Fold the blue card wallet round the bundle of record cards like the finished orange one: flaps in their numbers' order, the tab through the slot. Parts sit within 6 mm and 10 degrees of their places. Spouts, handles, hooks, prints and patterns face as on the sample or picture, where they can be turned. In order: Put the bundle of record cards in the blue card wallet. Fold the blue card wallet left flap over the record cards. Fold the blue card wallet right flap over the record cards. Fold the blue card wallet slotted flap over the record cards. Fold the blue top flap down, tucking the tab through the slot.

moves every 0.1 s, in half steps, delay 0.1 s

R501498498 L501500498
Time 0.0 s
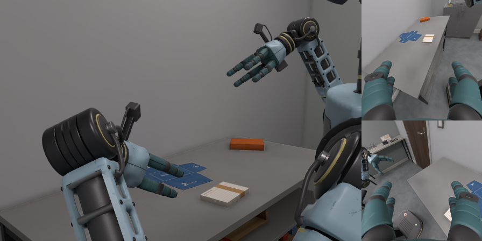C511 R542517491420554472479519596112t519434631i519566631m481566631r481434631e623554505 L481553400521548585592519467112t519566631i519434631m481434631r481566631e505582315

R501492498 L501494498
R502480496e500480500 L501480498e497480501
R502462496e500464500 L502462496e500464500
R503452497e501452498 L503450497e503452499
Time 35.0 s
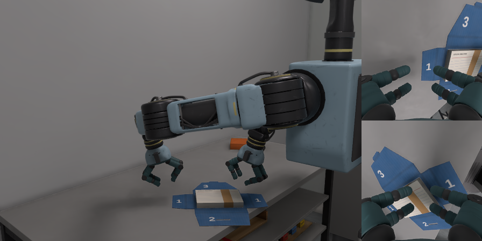C511 R551610531472596508580528447025t519479609i519519610m481520610r481480610e624545573 L487609527528596500596472503036t519526610i519474611m481474611r481526611e489539454

R538496512510454511500 L526528500501502487500
R538496512511454509500 L528530501500502485500
R538498512511452509500t500499500r500498500e567470501 L526532500502502486500
R538502512509454508500e570476495 L526530500502502486500
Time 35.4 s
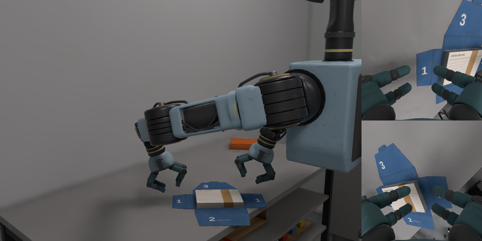C511 R558609534464593505589536474036t519474611i519526610m481526610r481475611e637541574 L492614528536593500593464502036t519526610i519474611m481474611r481526611e491543455

R535516511509458510500e565484491 L520526498500502489500
R532534507508466508500 L514520497501502492500
R523548503505480504500 L508516497
R513552501 L503514499
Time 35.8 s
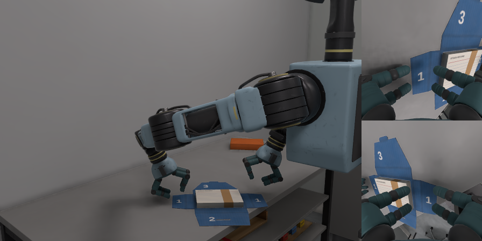C511 R564613535458591500591542498036t519474611i519526610m481526610r481474611e648538572 L495619528542591500591458500036t519526610i519474611m481474611r481526611e493547457

R505544498500498500500 L501514498500500500500
R503534499 L501514498
R502524496 L502512496
R501518498 L502508496
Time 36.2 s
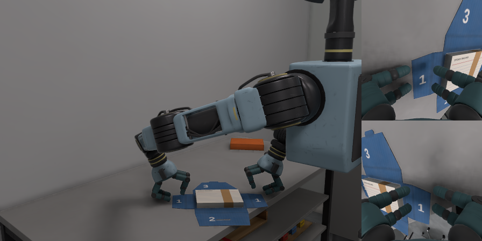C511 R565620536458591499591542500036t519474611i519526610m481526610r481474611e649541572 L495621528542591500591458500036t519526610i519474611m481474611r481526611e494548458

R501512498 L501506498
hold
Ri500501501 Lm500499501
Rm500501501
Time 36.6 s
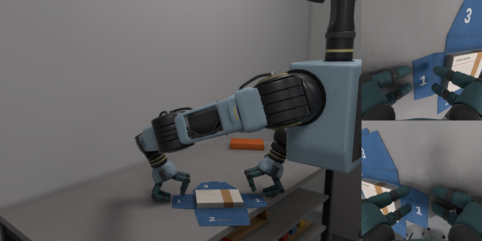C511 R565622536458591499591542500035t519474611i519525610m481525610r481474611e648542572 L495622528542591500591458500035t519526610i519475610m481475610r481526611e495548459

Lm500498502
Ri500502502m500502502 Li500498502
Li500497502
Lm500497502
Ri500503502
Rm500503502 Li500497502m500497502
Li500496503m500496503
R498502499i500503502 L503502497
R491500501m500503502 L508502497
R481500503i500504502 L512502497m500496503
R477500503i500503502m500503502 L517502496i500496502
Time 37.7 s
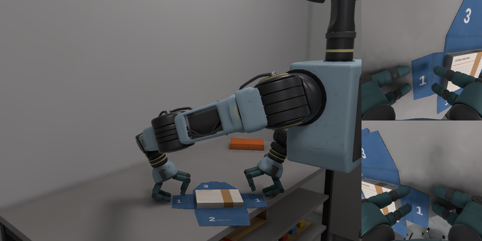C511 R564622536458591499591542500036t519474611i519526610m481526611r481474611e648542572 L496622528541591500591459500036t519526610i519474611m481474611r481526611e495548458

R480500502i500503502 L519502497
R487500501i500503502 L514502497i500497502
R492500499501498503500 L512502498500500496500
R494494499500498511500 L510496498498500488500i500498501
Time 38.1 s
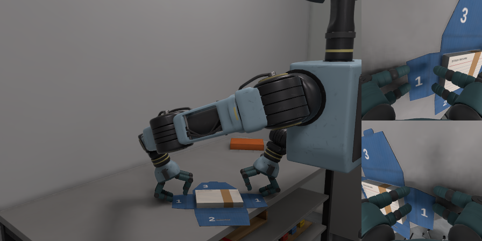C511 R561621536458591499591542500037t519474611i519527611m481527612r481474611e645543572 L498621528541591500591459500038t519526610i519472612m481473612r481526611e494548457

R494486499499500522500 L510490498501500478500
R494478499500502530500 L510480498500500470500m500499500
R492472499500502535500i500499499m500499499 L512474498500500465500i500500499m500501499
R490466498501500533500m500497497 L516468498500500465500i500502498m500502498
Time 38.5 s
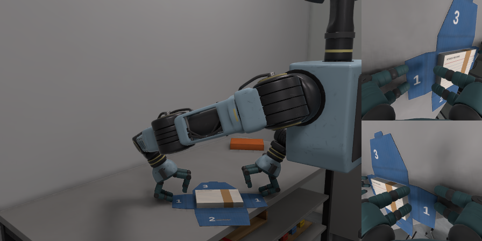C511 R561619536448585499585552500038t519474611i519528613m481531615r481474611e650542571 L498619528552585500585448501040t519526610i519470614m481470614r481526611e495549459

R484464497500500530500i500498498m500495495 L522466499500502470500i500503497m500503497
R475466498501500524500m500493494 L529470499501502478500i500503496
R468472497m500493493 L535476500500502485500i500502497m500502497
R468480499500502511500 L531484498500500489500i500500499m500500499
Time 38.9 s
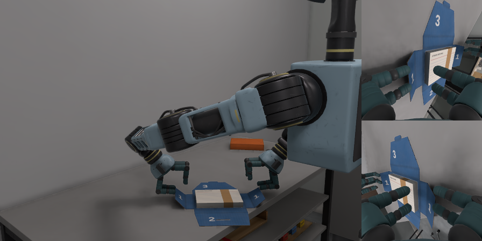C511 R559613536435576498576565501037t519474611i519526611m481525610r481474611e657541569 L500612528564577500577436500035t519526610i519475610m481475610r481526611e498549463

R470484498 L529488497499500491500
R478498499501502503500m500501501 L526500496501500498500i500498501m500498501
R487514499502500496500m500502502 L519516495501500503500i500497502m500497502
R492528499501500492500m500504504 L512528497501500507500i500497502m500497502
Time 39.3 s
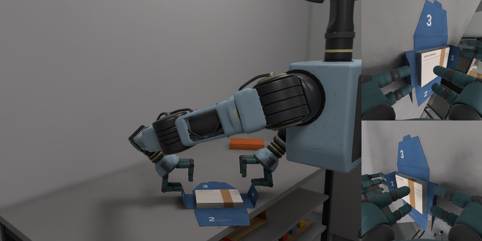C511 R554611536433574499574567500036t519474611i519526611m481522606r481474611e655542570 L505611528566575500575434500035t519526610i519475609m481475609r481526611e496549460

R491536501500500489500m500507506 L510532498501500509500i500498502m500498502
R491532501m500511509 L504524500
Rm500517511
Rm500524512
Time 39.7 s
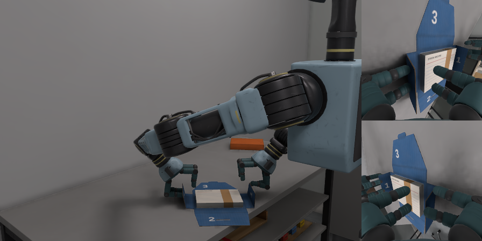C511 R553614536437577498577563501036t519474611i519526611m481510602r481474611e651543571 L506616528563578501578437500036t519526610i519474611m481473611r481526611e496551459

Rm500525510 L501500498
Rm500515503
Rm500509501
hold
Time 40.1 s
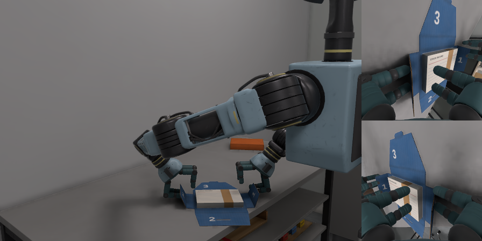C511 R553616536437578499578563501036t519474611i519526611m481531614r481474611e650545571 L506616528563578501578437500037t519526610i519473611m481473611r481526611e496551459

Rm500506498
Rm500504498
R499500497m500503497
Rm500503497 Lm500501499
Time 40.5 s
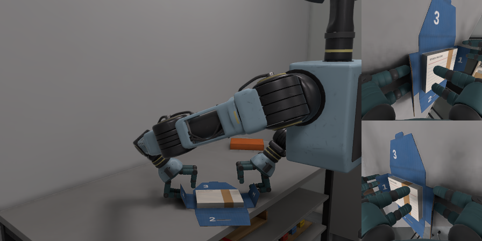C511 R553616536437578499578563501036t519474611i519526611m481530614r481474611e650545570 L506616528563578500578437500037t519526610i519473611m481473611r481526611e496551459

Rm500503497
Rm500504497
Rm500504498
hold
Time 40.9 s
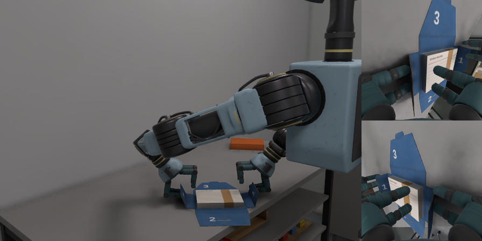C511 R553616536437578499578563501036t519474611i519526611m481527611r481474611e650545570 L506616528563578500578437500037t519526610i519473611m481474611r481526611e496551459

hold
R499508497500500496500m500505499 L503510497500500504500
R497518497501500492500 L507520499501500509500
R494520498499500491500 L510520498501500509500
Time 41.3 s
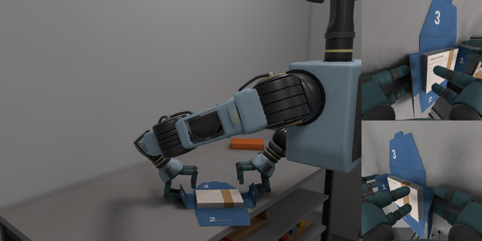C511 R553617536438578499578562500036t519474611i519526611m481526610r481474611e649545571 L506617528562578500578438500037t519526610i519473611m481474610r481526611e496551459

R493512497501500494500 L510512498501500509500
R492504499501500494500 L508502497
R490498498501500494500 L510496498499500506500m500499501
R490490498501500494500 L512490497500500504500
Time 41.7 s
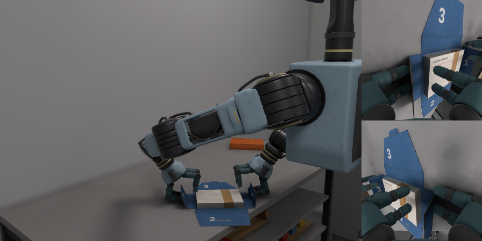C511 R552619536442581499581558501036t519474611i519526611m481525610r481474611e646546571 L508619528558581500581442500037t519526610i519473611m481474610r481526611e496552458

R488484497501500494500m500507501 L514484497499500506500i500501499
R484480497501502494500 L516482498501500507500
R479480498499502491500 L519482497501500509500
R477484499500500489500 L522484499500500511500
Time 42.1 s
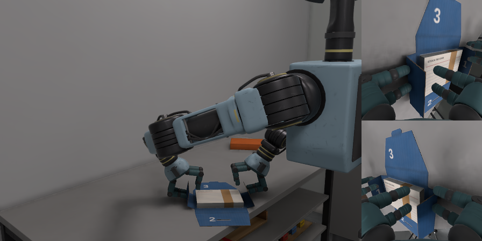C511 R550617536445584499584555500036t519474611i519526611m481527611r481474611e643545572 L509617528554584500584446500037t519526610i519473611m481474611r481526611e494550456

R475486498501500487500 L527486498501500513500
R472490499501500487500 L529490497501500513500
R472492499500500489500 L529492497500500511500
R477490499501500498500 L525490493499500502500
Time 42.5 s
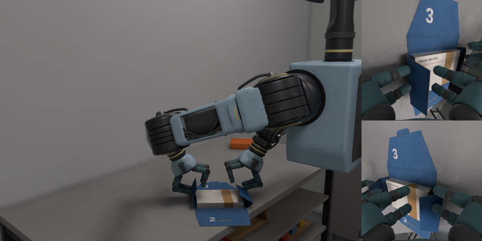C511 R545615536452588499588548501036t519474611i519526611m481526611r481474611e636544573 L514615528547588500588453500036t519526610i519474610m481473611r481526611e492548454

R478486499501500507500 L523486488499500491500i500499501
R481484503501500513500 L522484479500500485500
R481484503499500517500 L523486473501500483500
R482488506499500517500e509500499 L521488467501500483500m500501499
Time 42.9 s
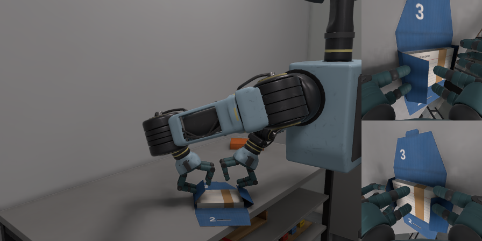C511 R541613536449586499586551501036t519474611i519526611m481526611r481474611e633544573 L518612526551586500586449501036t519526610i519474611m481473611r481526611e491548452

R484492506499500517500e507500499 L517492466501500483500
R489496504 L511496474
L506498487
R500498500501500503500 L504498495499500497500
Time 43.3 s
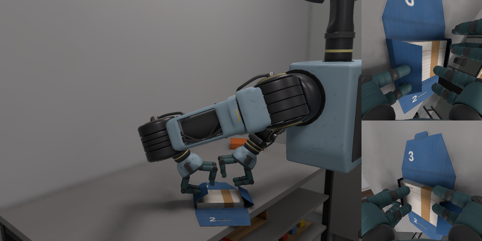C511 R538611537442581498581558501036t519474611i519526611m481526611r481474611e635544573 L520611521558581501581442500036t519526610i519474611m481474610r481526611e489549446

R501500498
hold
L501500498
hold
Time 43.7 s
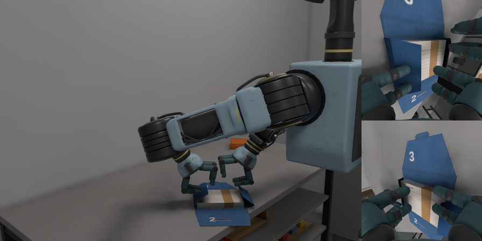C511 R538611538441581499581559501036t519474611i519526611m481526611r481474611e635544573 L521611521559581500581441501036t519526610i519474611m481474610r481526611e489550446

R498494499t500495505i500506505m500513505r500495505
R485468500499500493500t500485515i500518519m500530518r500482519 L503500497506500501500
R470446500497500486500t500476519i500527520m500543517r500473520 L508502497513500499500
R463458499497500477500m500534512 L511502496524500499500
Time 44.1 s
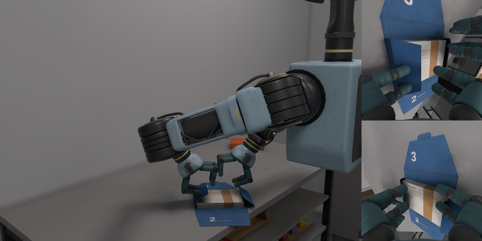C511 R537608538443582498582557500056t519464621i519536622m481541622r481464622e634543574 L521611521559581502581441499036t519526610i519474611m481474610r481526611e489550446

R466490498496498468500m500516504 L513504495532500501500m500499501
R470518498494498463500t500494502m500496502r500495501 L514506493537500501500
R474528500495498461500m500489502 L517506492538500499500e492510449
R478530499494498463500m500490501 L514508493531500498500
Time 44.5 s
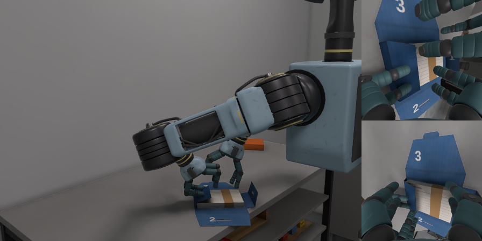C511 R531607538460592495592540500091t519447631i519554631m481563630r481446631e622539574 L523612521558579517581443488036t519526610i519474611m481474611r481526611e487551438

R481528498494498463500m500493500 L511508494524500499500
R488524497495498467500 L508508497
R492518499495498472500
R498510499497500481500 L503504499
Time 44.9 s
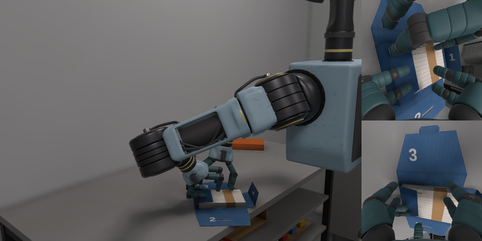C511 R528612538482598492598518500092t519446631i519554631m481554631r481446631e609540571 L525613521558576528581445480036t519526610i519474611m481475610r481526611e486553431

R500504500499500491500 L503504499501500498500
Lm500497502
L503502499
Lm500496503
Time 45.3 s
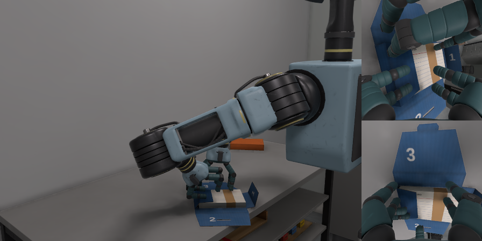C511 R528613538488599491599512500092t519446631i519554631m481554631r481446631e604540569 L525613521558576528581445480036t519526610i519474611m481476609r481526611e486553431

hold
Lm500495503
hold
Lm500494503
Lm500494504
hold
R503498499 Lm500494504
R505488498501500503500 Lm500493504
R509474499
R518456499501500507500
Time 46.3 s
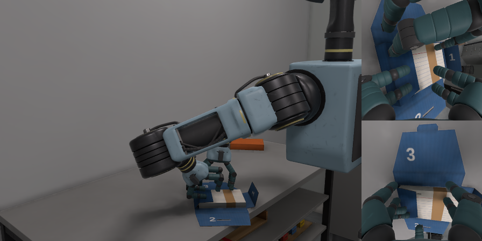C511 R528612538487599491599513500092t519446631i519554631m481554631r481446631e605540569 L525613521558576528581445480036t519526610i519474611m481475610r481526611e486553431

R526446500502500510500 Lm500492504
R544446499504500517500e563472525 L500504500
R563454501505502524500e587472526 L496504498
R581464500506502531500e616480524 L492504499
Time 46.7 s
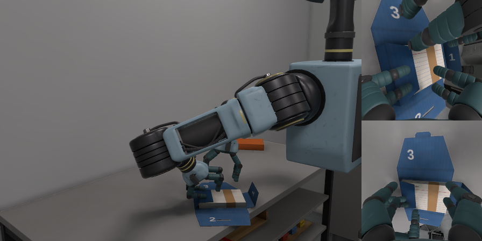C511 R534603538479598493598521500092t519446631i519554631m481554631r481446631e612536572 L525613521558576528581445480036t519526610i519474611m481475610r481526611e486553431

R590474499507502534500 L489504500m500491504
R589486497507502534500 L487504499m500490504
R580500495507502529500 L489504500m500490504
R554522495504500521500 L490504498m500489504
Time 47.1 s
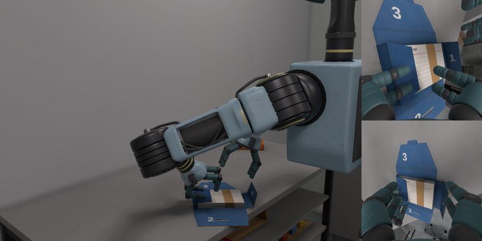C511 R549599538459591498591541500092t519446631i519554631m481554631r481446631e634534575 L523613521559576528581445480036t519526610i519474611m481476610r481526611e486553431

R526540496 L490504498
R503550497 Lm500488503
R494550499 L492506499
R488542497 L494508498
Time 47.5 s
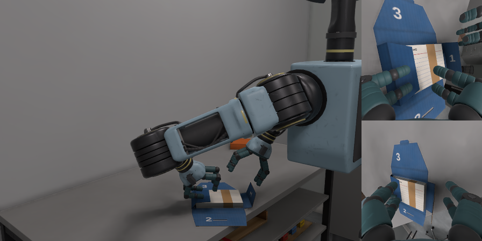C511 R553606538453588499588547501092t519446631i519554631m481554631r481446631e644537574 L522613521559576528581445480036t519526610i519474611m481475611r481526611e486553431

R486532498 Lm500487504
R484524497
R483518499 Lm500486504
R487512499
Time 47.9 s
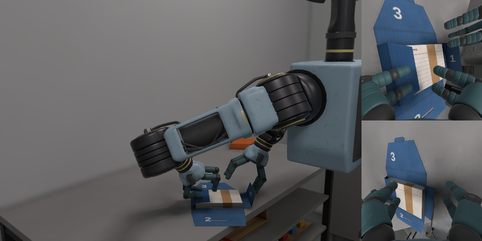C511 R551612538453588499588547501092t519446631i519554631m481554631r481446631e641540574 L522613521558576528581445480036t519526610i519474611m481476610r481526611e486553431

Lm500485504
hold
Lm500485505
Lm500484505
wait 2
R495500491504504500500 L499508497m500484505
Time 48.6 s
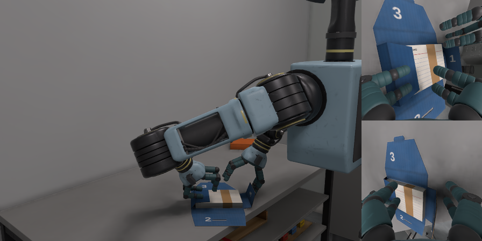C511 R550613538453588499588547501092t519446631i519554631m481554631r481446631e639541574 L522613521558576528581445480036t519526610i519474611m481475610r481526611e486553431

R491500485511506500500 Lm500483505
R484500487511506500500 L501508498
R482500492
R484500497 L501508498m500483505
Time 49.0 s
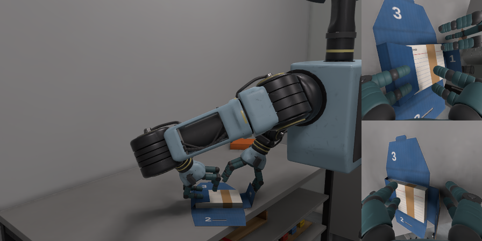C511 R548613536453588505588547501092t519446631i519554631m481554631r481446631e636543574 L522613521558576528581445480036t519526610i519474611m481474610r481526611e486553431

R487500499 Lm500483506
R492498499 Lm500482506
R494498499
R494494499e492490503
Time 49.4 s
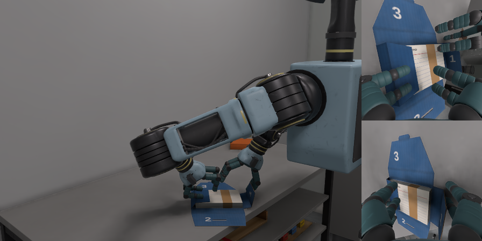C511 R546613536453588505588547500092t519446631i519554631m481554631r481446631e633543574 L522613521558577528581445481036t519526610i519474611m481474610r481526611e486553431

R494490499
R491486501m500500501
R489484500 L499508497
R487486501m500499501 L499502497m500482506
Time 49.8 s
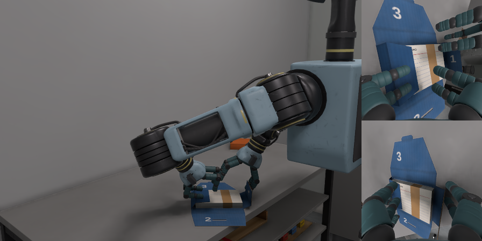C511 R545611536453588505588547500092t519446631i519554631m481555631r481446631e632542574 L522613521558577528582445481036t519526610i519474611m481474610r481526611e486553431

R485488500m500498501 L499498497
R483492499m500497501 L494496498
R483496499m500496501 L492498499
R483498499m500495501 L487500499
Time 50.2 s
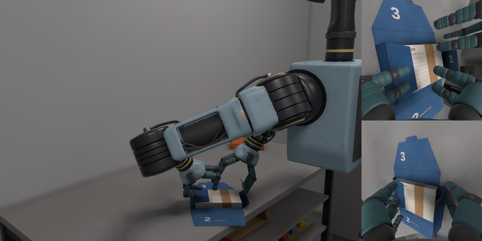C511 R542609536453588505588547500092t519446631i519554631m481557631r481446631e630541574 L522612521558576528581445481036t519526610i519474611m481471613r481526611e486552431

R486498498 L487500499m500487502
R489498500m500494501 L487500499m500488501
Rm500494501 L487502499m500489500
R496500498m500494501 Lm500491499
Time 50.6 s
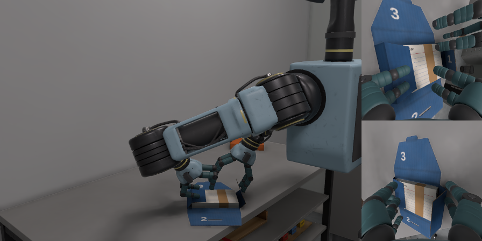C511 R540609536453588505588547500092t519446631i519554631m481555631r481446631e627541574 L520612521558576528581445480036t519526610i519474611m481469614r481526611e486552431

Rm500495500 L496502498
Lm500492499
Lm500493498
hold
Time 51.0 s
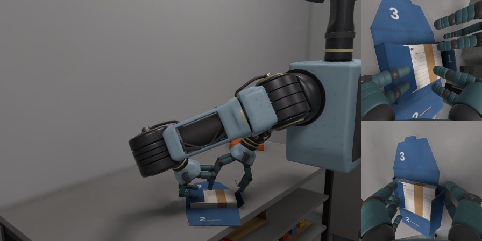C511 R539609536453588505588547500092t519446631i519554631m481553631r481446631e627541574 L519612521559576528581445480036t519526610i519474611m481470614r481526611e486552431

Rm500498500 Lm500494498
Lm500494498
Rm500499500
Rm500500501 Lm500499499
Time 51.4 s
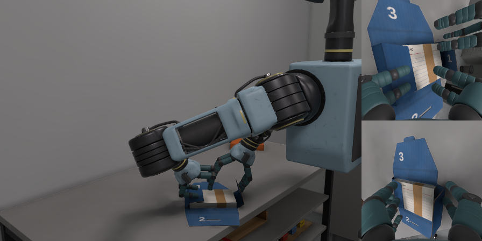C511 R539609536453588505588547500092t519446631i519554631m481552631r481446631e627541574 L519612521559576528581445480036t519526610i519474611m481472612r481526611e486552431

Lm500500499
Rm500501500 Lm500501499
hold
hold
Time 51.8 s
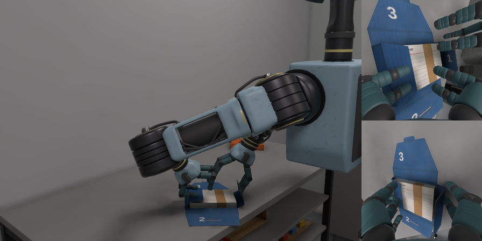C511 R539609536453588505588547500092t519446631i519554631m481553631r481446631e627541574 L519612521559576528581445480036t519526610i519474611m481474611r481526611e486552431

hold
hold
R504500500500498500500 L501504498
R507500503500496500500m500501500 L503510499
R512504503 L503512499
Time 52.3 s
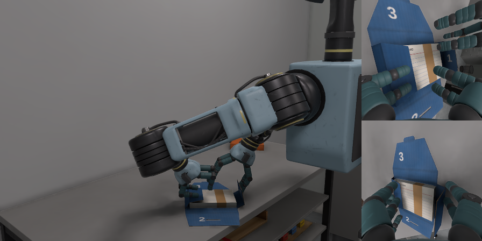C511 R539609536453588505588547501092t519446631i519554631m481554631r481446631e627541574 L519612521559576528581445480036t519526610i519474611m481474610r481526611e486552431

R514510502 L503512499
R513516499 L501510498
R510518498 Lm500497502
R501516498 Lm500496503
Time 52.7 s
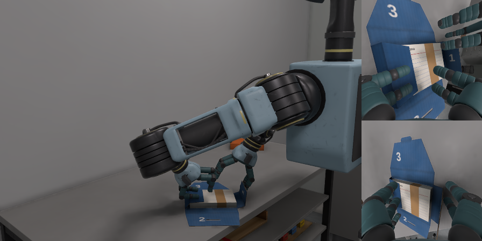C511 R541611537453588504588547502092t519446631i519554631m481554631r481446631e630542574 L519614521559576528581445480036t519526610i519474611m481476608r481526611e486553431

R496512498 Lm500495504
R492506499 Lm500494504
R492500499 Lm500493505
R494500499m500499500 Lm500492505
